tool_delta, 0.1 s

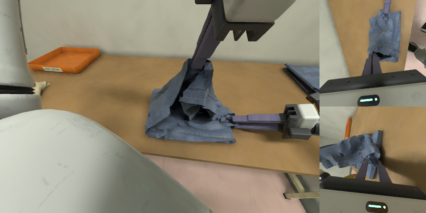R 293 340 227, -79 50 36, 52 85 -5, 33. L 89 114 246, 2 88 47, -3 47 -88, 3. Base. Head 35 48. Camera 1180, 0 74 67, 100 0 0

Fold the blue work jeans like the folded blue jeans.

R500500500500500500492 L500500499500500500497 B500500500
